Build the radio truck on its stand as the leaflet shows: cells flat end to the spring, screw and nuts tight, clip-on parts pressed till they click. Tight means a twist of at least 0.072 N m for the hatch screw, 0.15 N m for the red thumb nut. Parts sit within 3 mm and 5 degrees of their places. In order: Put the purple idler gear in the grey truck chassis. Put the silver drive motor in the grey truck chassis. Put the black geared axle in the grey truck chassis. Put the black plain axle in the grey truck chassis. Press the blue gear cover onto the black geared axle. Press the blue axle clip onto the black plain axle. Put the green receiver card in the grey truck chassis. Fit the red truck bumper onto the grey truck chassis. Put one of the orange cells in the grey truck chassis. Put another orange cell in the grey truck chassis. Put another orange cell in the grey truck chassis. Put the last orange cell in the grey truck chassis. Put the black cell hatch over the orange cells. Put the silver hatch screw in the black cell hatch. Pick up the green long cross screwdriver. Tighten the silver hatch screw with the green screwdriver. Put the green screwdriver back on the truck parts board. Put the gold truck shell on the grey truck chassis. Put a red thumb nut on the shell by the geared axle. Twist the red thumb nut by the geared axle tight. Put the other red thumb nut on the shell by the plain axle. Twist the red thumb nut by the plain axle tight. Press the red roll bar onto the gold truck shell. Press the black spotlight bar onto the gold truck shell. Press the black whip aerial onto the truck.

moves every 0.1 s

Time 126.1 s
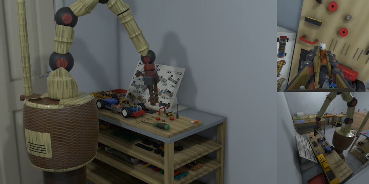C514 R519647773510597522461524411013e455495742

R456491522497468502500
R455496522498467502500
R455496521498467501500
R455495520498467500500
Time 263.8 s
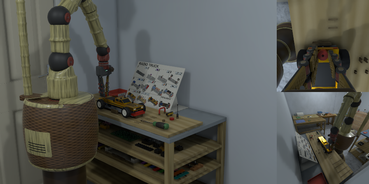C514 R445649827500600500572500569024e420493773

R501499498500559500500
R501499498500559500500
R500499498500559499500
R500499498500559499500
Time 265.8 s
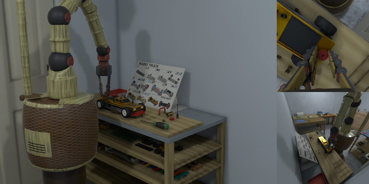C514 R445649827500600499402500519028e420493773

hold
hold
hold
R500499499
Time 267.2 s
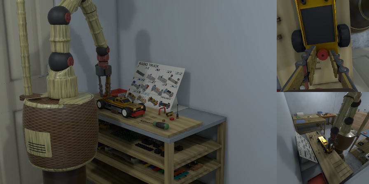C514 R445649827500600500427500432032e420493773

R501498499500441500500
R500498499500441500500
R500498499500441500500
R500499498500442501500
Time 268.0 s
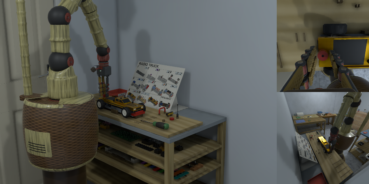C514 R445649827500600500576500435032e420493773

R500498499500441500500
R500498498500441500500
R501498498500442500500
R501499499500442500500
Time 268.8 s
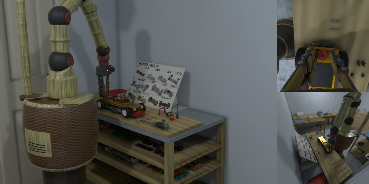C514 R445649827500600500556500583032e420493774

R500498498500441500500
R500499498500441500489
R500499499500442500500
R500499499500445500500
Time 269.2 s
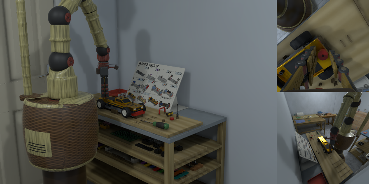C514 R445649827500600500476500597032e420493774

R501498499500464500500
hold
hold
hold
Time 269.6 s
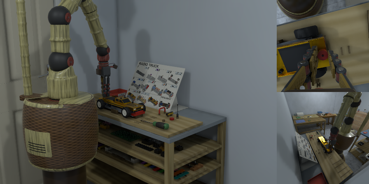C514 R445649827500600500447500585024e420493774

R500498499500500500496
hold
hold
R500498499500524500500
R500498499500547500500
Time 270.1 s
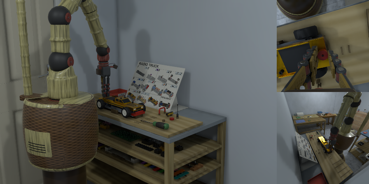C514 R445649827500600500457500590024e420493774

R501498499500558500500
R501498498500558500500
R501498498500559500500
R500498498500559500500
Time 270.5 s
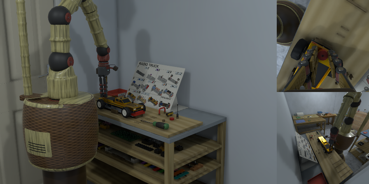C514 R445649827500600500538500593024e420493774

R500498498500559499500
R500498498500559499500
R500498499501559499500
R500499499501559500500
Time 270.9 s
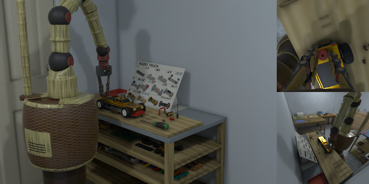C514 R445649827500600500594500534024e420493774

R500499499501559500500
R500499499500559500500
R500499499500558500500
R500499499500558500500
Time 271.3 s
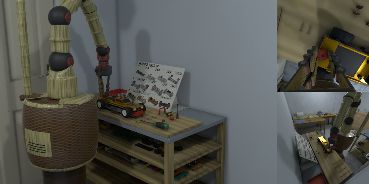C514 R445649827500600500588500452024e420493774

R500499499501559499500
R500499499501559499500
R500499499500559500500
R500499499500559500500
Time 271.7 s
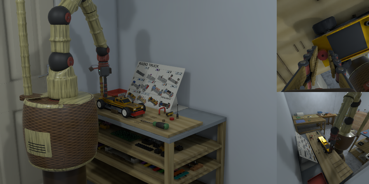C514 R445649827500600500523499403024e420493774

R500499499501559500500
R500498499501559500500
R501498499501559500500
R501498499500559499500
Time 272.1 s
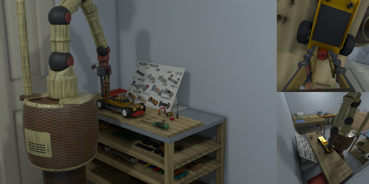C514 R445649827500600500443500418024e420493774

R500499499500559499500
R500499499500559499510
R500498499501559499508
R501498499501555499500
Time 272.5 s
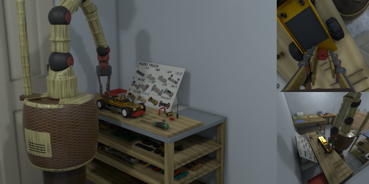C514 R445649827500600499403500478024e420493774

R501498499501535500500
R500499498500514500500
hold
hold
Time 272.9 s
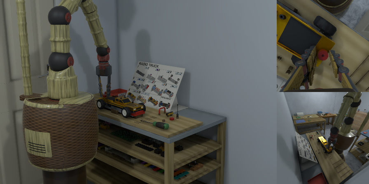C514 R445649827500600500402500520032e420493774

hold
hold
R501498499500476500500
R501499499500453500500
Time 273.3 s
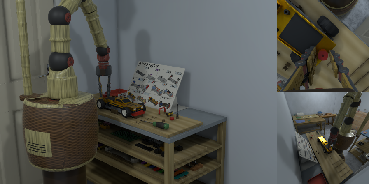C514 R445649827500600500400500498032e420493774

R500499499500442501500
R500499498500442501500
R500498499500441500500
R500498499500441500500
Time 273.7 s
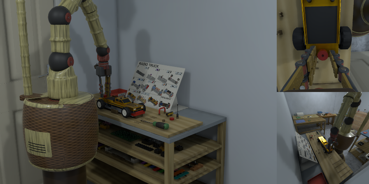C514 R445649827501600500434500424032e420493774

R500498499500441500500
R501499498500441501500
R501499498500441501500
R501498498500441500500
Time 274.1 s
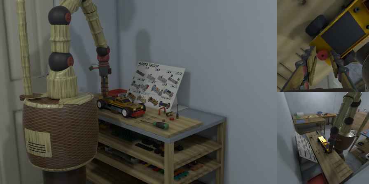C514 R445649827500600500513500401032e420493774

R500498499500442500500
R500498499500442500500
R500499499500441500500
R501499499500441500500
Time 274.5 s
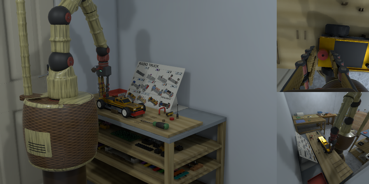C514 R445649827501600500582500443032e420493774

R501499499499441500500
R501498499499441500500
R500498499500441501500
R500498498500441501500
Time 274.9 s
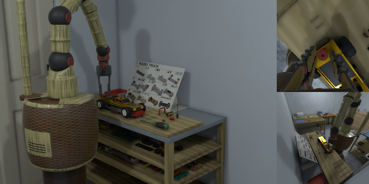C514 R445649827500600500597500524032e420493774

R500499498500442500500
R500499499500442500500
R500499499500441500500
R501498499500441500500
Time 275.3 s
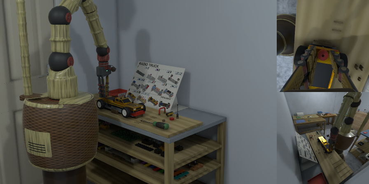C514 R445649827500600500557500582032e420493774

R501498499500441500500
R501498499500441501468
R500499498500441501500
R500499499500445500500
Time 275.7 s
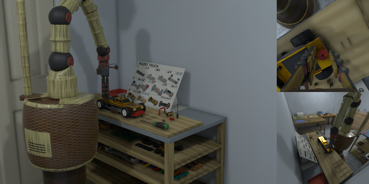C514 R445649827500600500466500594032e420493774

R500499499500465500500
R500498499500486500500
hold
hold
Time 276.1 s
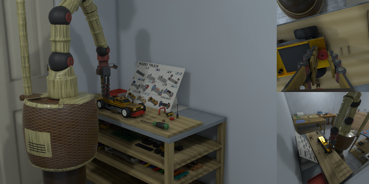C514 R445649828500600500447500585024e420493775

hold
hold
hold
R501498498500524500500
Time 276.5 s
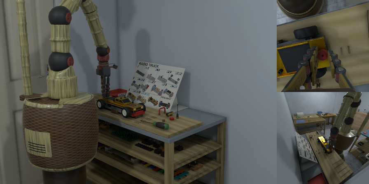C514 R445649828500600500447500585023e420493774

R501498498500547500500
R501498498500558500500
R501498498500559500500
R500498498500560499500
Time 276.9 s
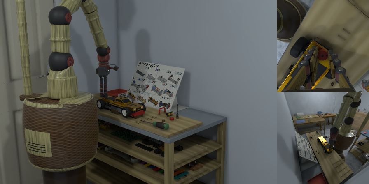C514 R445649827500600500527500596023e420493774

R500498498500560499500
R500498498500559499500
R500498498500559500500
R500498498500559500500
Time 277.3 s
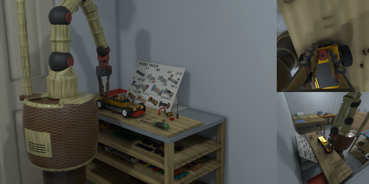C514 R445649827500600500590500543023e420493774

R500498499500559499500
R500498499500559499500
R500498499501559499500
R501498499501559499500
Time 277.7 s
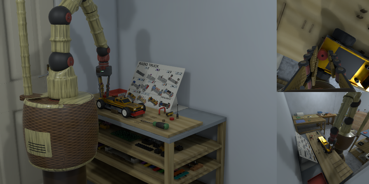C514 R445649827500600500596500472023e420493774

R501498499500559499500
R501498499500559499500
R500498499500559499500
R500498499500558499500
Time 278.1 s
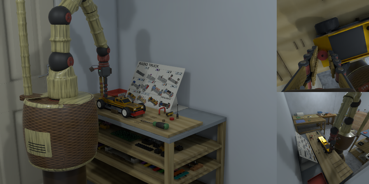C514 R445649827500600500543500410023e420493774

R500498499500558499500
R500498499500559499500
R501498499500559500500
R501498499500559500500
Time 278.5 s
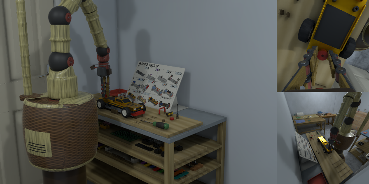C514 R445649827500600500453500412023e420493774

R500498499500559500500
R500498499500560500500
R501498498500560499500
R501498497500560499500
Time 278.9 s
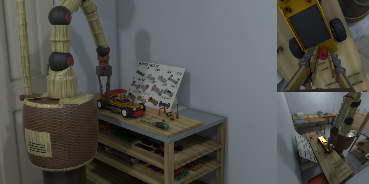C514 R445649828500600500403500476023e420493774

R500498497500556500500
R500498497500538500500
hold
hold
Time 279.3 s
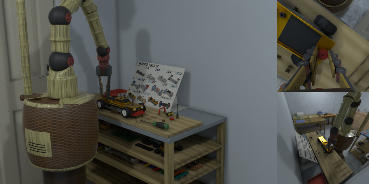C514 R446649828500600500402500518024e420493774

hold
R500498497500501500510
R500498497500501500508
hold
hold
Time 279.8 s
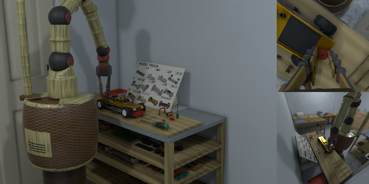C514 R445649828500600500402500519025e420493774

hold
hold
hold
hold
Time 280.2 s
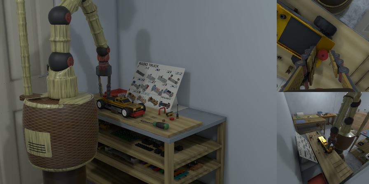C514 R445649827500600500402500519032e420493774

hold
hold
hold
hold
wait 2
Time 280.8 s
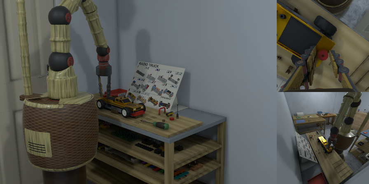C514 R445649827500600500402500519032e420493774

hold
hold
hold
hold
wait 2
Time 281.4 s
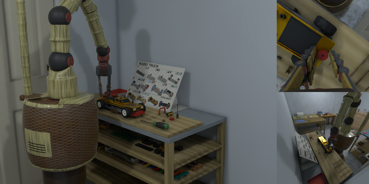C514 R445649827500600500402500519032e420493774

hold
hold
hold
hold
hold
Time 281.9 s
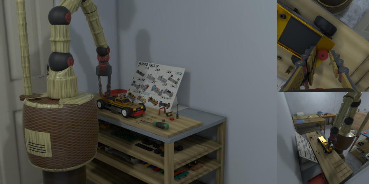C514 R445649827500600500402500519032e420493774

hold
R500497499
R500490499
R501480498
R506468495500496500500
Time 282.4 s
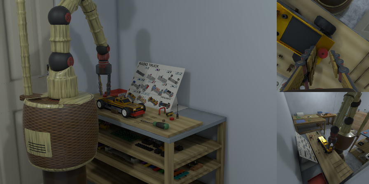C514 R445647828500600500402500519032e419491772

R512462490500490500506
R524469482499480500500
R533482474499471500500
R539495472499467501500
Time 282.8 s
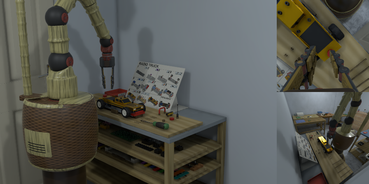C514 R454634821500600500400500493036e419485762

R540502472499466500500
R540506471499466500500
R539506471500465499500
R539506470500466499500
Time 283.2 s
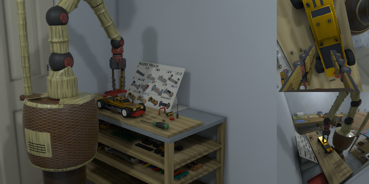C514 R470636810499600500415500447038e426486759

R539505470500466499500
R540506471499466499500
R540506471499465499500
R539506471499465499500
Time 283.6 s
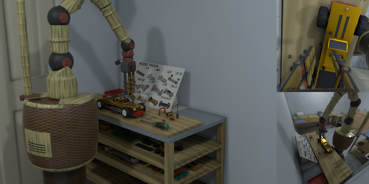C514 R486639798500600500450500414038e434488756

R539506471499466499500
R539506471499466499500
R539506471500466499500
R539505471500466499500
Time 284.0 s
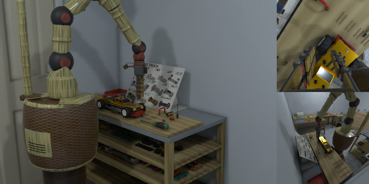C514 R503641786500600501496501400038e444491753

R538506471499466499500
R538506471499465499500
R538506471499465499500
R539505471500466499500
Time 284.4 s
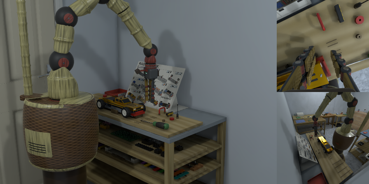C514 R519644774500600500544501410038e454496750

R538505472500466499500
R538506472499466499500
R538507472499466499500
R537511472499467499500
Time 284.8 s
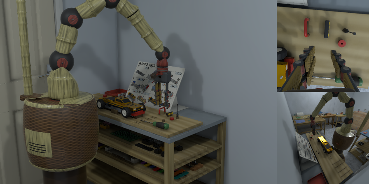C514 R535647763499600500581501441038e465502745

R534516474500470499500
R524520481500478499500
R513520490500487499500
R504513496
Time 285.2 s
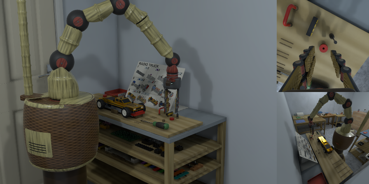C514 R546654755499600501595501469038e474510742

hold
hold
hold
hold
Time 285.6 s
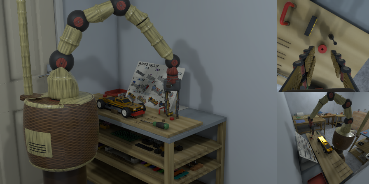C514 R546656755500600500596500471038e475511742

hold
R498498501
hold
R498498501
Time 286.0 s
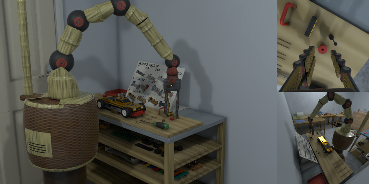C514 R546657755500600500596500471038e475511742

hold
hold
hold
hold
R499501500500495500500
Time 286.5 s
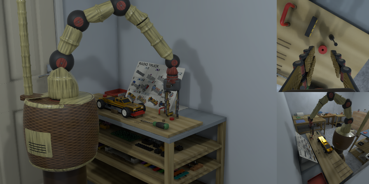C514 R546657755500600500596500472038e475511743

R499504500500489500500
R499508500500485500500
R499509500500484500500
R499509500500483500500
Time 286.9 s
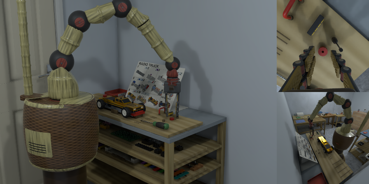C514 R546661755499600500600501492038e477513743

R499509500500484499500
R499510500500489499500
R499511500
R499507500500499500500
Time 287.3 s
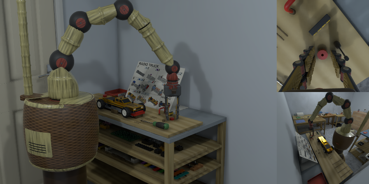C514 R547666755500600500600500505038e479516743

hold
hold
R499497499500500499462
hold
